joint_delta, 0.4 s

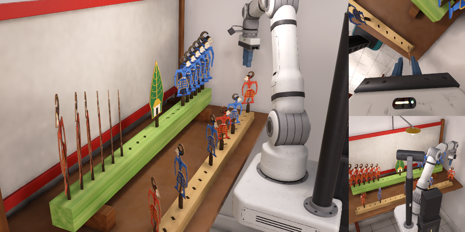R joints 60 22 84 1 74 -105, 339 -476 1082, 1 1 -100, 70 -71 0, 22. Torso joints 447. Base. Camera -90 1073 1468, 42 -82 -38, -89 -46 0

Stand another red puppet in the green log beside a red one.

R530530478498493485500
